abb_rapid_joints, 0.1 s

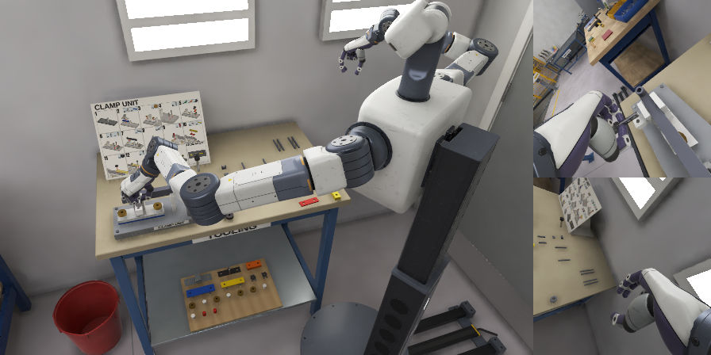R joints 74 93 -57 121 87 -70 20, 450 -401 386, 0 -1 -100, 99 17 0, 36, tips 15 21 124, 24 72 125, 6 72 125, -10 40 66, -22 39 59. L joints 66 48 -76 69 40 -77 85, 660 456 140, -2 0 -100, -53 -85 1, 0, tips 18 -35 105, 19 -55 108, 6 -45 63, -10 -43 56, -22 -42 50. Torso joints 835. Base. Camera -261 879 1015, 51 -58 -63, -74 -67 2
T_ROB_R: MoveAbsJ [74.1,93.5,-56.5,121.1,87.5,-69.5,19.8], vmax, fine, tool0;
T_ROB_R: g_MoveTo 35.6;
T_ROB_R: Set_thumb [14.7,21.5,124.4];
T_ROB_R: Set_index [23.8,72.1,125.2];
T_ROB_R: Set_middle [6.5,72.1,125.4];
T_ROB_R: Set_ring [-9.9,40.4,65.8];
T_ROB_R: Set_little [-21.6,38.9,59.3];
T_ROB_L: MoveAbsJ [66.2,48.0,-75.8,68.9,39.6,-76.5,85.5], vmax, fine, tool0;
T_ROB_L: g_MoveTo 0.0;
T_ROB_L: Set_thumb [17.7,-35.5,105.1];
T_ROB_L: Set_index [18.9,-55.1,108.3];
T_ROB_L: Set_middle [6.4,-45.3,62.6];
T_ROB_L: Set_ring [-10.2,-42.8,56.0];
T_ROB_L: Set_little [-22.1,-42.1,50.5];
Set_torso [834.9];
Set_base [0.0,0.0,0.0];

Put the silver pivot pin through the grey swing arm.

T_ROB_R: MoveAbsJ [74.1,93.6,-56.5,121.1,87.6,-69.5,19.8], vmax, fine, tool0;
T_ROB_R: g_MoveTo 35.7;
T_ROB_R: Set_thumb [14.8,20.7,124.4];
T_ROB_R: Set_middle [6.5,72.0,125.4];
T_ROB_R: Set_little [-21.3,38.8,59.3];
T_ROB_L: MoveAbsJ [64.0,46.3,-76.0,64.9,38.0,-74.2,87.1], vmax, fine, tool0;
T_ROB_L: Set_thumb [18.7,-39.9,102.9];
T_ROB_L: Set_index [19.8,-49.8,105.7];
T_ROB_L: Set_middle [6.4,-45.3,62.5];
T_ROB_L: Set_ring [-10.5,-42.4,56.0];
T_ROB_L: Set_little [-21.7,-42.2,50.3];
Set_base [0.0,0.1,0.0];
